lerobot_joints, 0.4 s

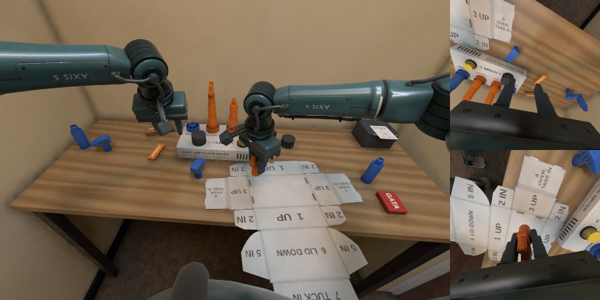R joints 96 34 -103 96 -90 83 -51, 484 -157 146, 3 -9 -100, 92 39 0, 24. L joints 109 23 -107 90 -92 72 -114, 559 73 239, 37 -1 -93, 2 100 0, 39. Torso joints 366. Base. Head -8 41. Camera 113 -12 542, 75 -11 -66, -14 -99 0
{"right_j1.pos": 96.0, "right_j2.pos": 34.5, "right_j3.pos": -103.0, "right_j4.pos": 96.5, "right_j5.pos": -90.3, "right_j6.pos": 83.3, "right_j7.pos": -51.5, "right_grip.pos": 22, "left_j1.pos": 109.5, "left_j2.pos": 22.6, "left_j3.pos": -107.2, "left_j4.pos": 89.5, "left_j5.pos": -91.9, "left_j6.pos": 71.5, "left_j7.pos": -113.5, "left_grip.pos": 36, "t1.pos": 365.7, "forward.pos": 0.0, "left.pos": 0.0, "turn_left.pos": 0.0, "pan.pos": -8.1, "tilt.pos": 40.9}

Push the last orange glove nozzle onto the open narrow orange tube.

{"right_j1.pos": 96.0, "right_j2.pos": 34.4, "right_j3.pos": -103.0, "right_j4.pos": 96.4, "right_j5.pos": -90.3, "right_j6.pos": 83.3, "right_j7.pos": -51.5, "right_grip.pos": 17, "left_j1.pos": 109.5, "left_j2.pos": 22.5, "left_j3.pos": -107.2, "left_j4.pos": 89.5, "left_j5.pos": -91.9, "left_j6.pos": 71.5, "left_j7.pos": -113.6, "left_grip.pos": 36, "t1.pos": 365.7, "forward.pos": 24.0, "left.pos": 58.9, "turn_left.pos": -3.1, "pan.pos": -8.1, "tilt.pos": 40.9}
